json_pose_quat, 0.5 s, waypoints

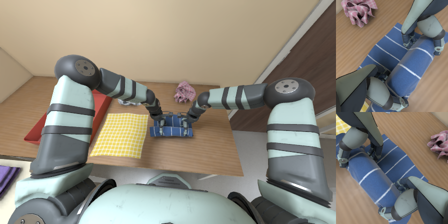R 408 -56 38, -66 12 -74, 74 19 -64, 45, tips 12 11 104, 17 70 105, 3 67 105, -11 63 102. L 405 60 40, -66 -14 -74, -75 11 65, 54, tips 13 -3 104, 17 -69 105, 3 -69 105, -11 -66 103. Base. Head 5 55. Camera 127 6 641, 57 5 -82, 9 -100 0
{"right": {"position": [0.408, -0.056, 0.038], "rotation": [0.312, -0.609, -0.706, 0.184], "gripper": 0.045, "thumb": [0.012, 0.011, 0.104], "index": [0.017, 0.070, 0.105], "middle": [0.003, 0.067, 0.105], "ring": [-0.011, 0.063, 0.102]}, "left": {"position": [0.405, 0.060, 0.040], "rotation": [0.307, 0.639, -0.680, -0.189], "gripper": 0.054, "thumb": [0.013, -0.003, 0.104], "index": [0.017, -0.069, 0.105], "middle": [0.003, -0.069, 0.105], "ring": [-0.011, -0.066, 0.103]}, "base": [0.000, 0.000, 0.000], "head": [0.088, 0.961]}

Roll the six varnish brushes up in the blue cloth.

{"right": {"position": [0.411, -0.055, 0.041], "rotation": [0.392, -0.584, -0.664, 0.254], "gripper": 0.031, "thumb": [0.014, 0.029, 0.101], "index": [0.017, 0.060, 0.104], "middle": [0.003, 0.061, 0.104], "ring": [-0.011, 0.061, 0.102]}, "left": {"position": [0.409, 0.060, 0.044], "rotation": [0.384, 0.610, -0.641, -0.263], "gripper": 0.039, "thumb": [0.014, -0.024, 0.103], "index": [0.017, -0.061, 0.105], "middle": [0.004, -0.062, 0.104], "ring": [-0.011, -0.063, 0.102]}}
